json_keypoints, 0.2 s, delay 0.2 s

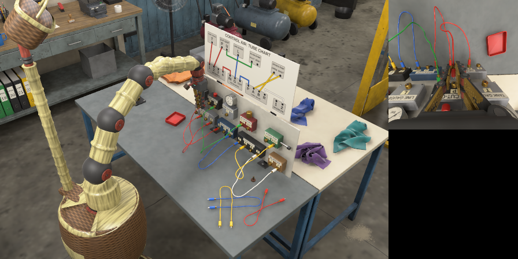R 782 11 226, 10 -3 -99, 22 98 -1, 11. Base. Camera -584 -1046 1394, 61 50 -61, 62 -78 -2
{"arm": {"points": [769.7, 14.6, 345.2, 778.4, -4.4, 226.0, 785.3, 26.1, 225.8]}, "base": [0.0, 0.0, 0.000]}

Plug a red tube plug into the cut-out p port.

{"arm": {"points": [777.8, 13.2, 346.0, 787.7, -0.5, 226.7, 792.1, 19.4, 226.6]}}
